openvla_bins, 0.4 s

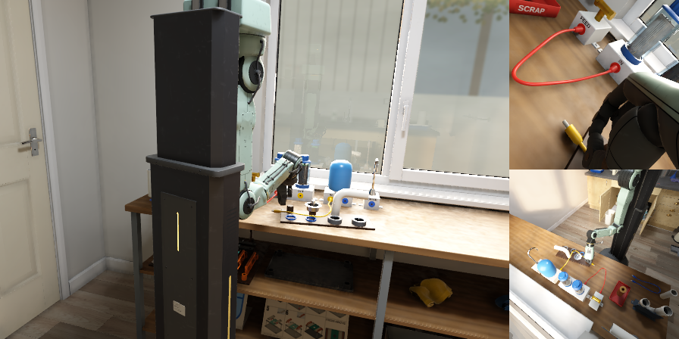R 122 160 1506, -1 97 23, -3 -23 97, 0, tips 22 48 128, 26 61 129, 8 52 79, -14 50 71. Base. Camera 542, 4 -97 -23

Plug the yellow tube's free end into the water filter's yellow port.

131 133 129 129 126 117 19 127 110 132 126 146 132 128 128 134 128 127 133 128 128 128
